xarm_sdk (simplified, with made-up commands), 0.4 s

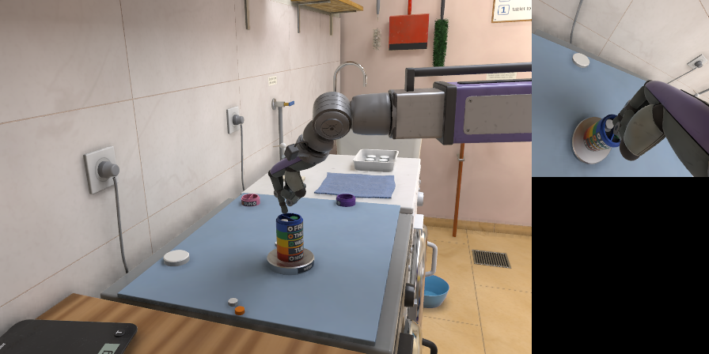R 635 246 989, 0 0 -100, 97 -23 0, 0, tips 22 45 80, 18 50 119, 6 37 87, -8 31 78, -19 32 71. Base. Camera 162 930 1307, 58 -76 -28, -80 -60 -4
arm.set_servo_cartesian([635.2, 245.8, 989.4, -179.7, 0.0, 76.8])
arm.set_gripper_position(0)
arm.move_thumb(21.5, 45.0, 80.0)
arm.move_index(18.1, 49.6, 119.2)
arm.move_middle(5.9, 36.7, 87.2)
arm.move_ring(-8.4, 31.3, 78.3)
arm.move_little(-19.4, 32.1, 71.3)
base.move(0.0, 0.0, 0.0)

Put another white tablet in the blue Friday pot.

arm.set_servo_cartesian([636.4, 245.5, 974.3, -179.7, 0.0, 76.8])
arm.move_thumb(21.8, 44.9, 79.7)
arm.move_index(18.1, 49.5, 119.4)
arm.move_middle(5.9, 36.6, 87.1)
arm.move_ring(-8.3, 31.3, 78.1)
arm.move_little(-19.2, 32.1, 71.2)
base.move(0.0, 0.2, 0.0)
